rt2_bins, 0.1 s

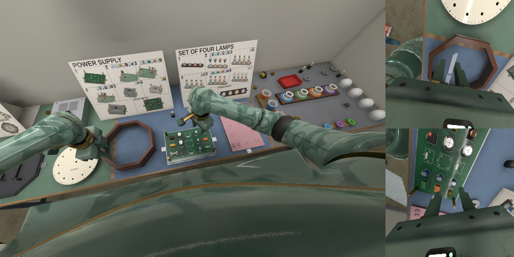R 365 -97 90, 1 1 -100, 85 53 1, 43. L 328 305 111, -1 1 -100, 100 1 -1, 23. Base. Camera 101 -13 628, 44 -9 -89, -21 -98 0

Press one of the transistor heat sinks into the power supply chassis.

0 133 115 128 129 128 91 156 128 128 128 128 128 128 202 128 128 128
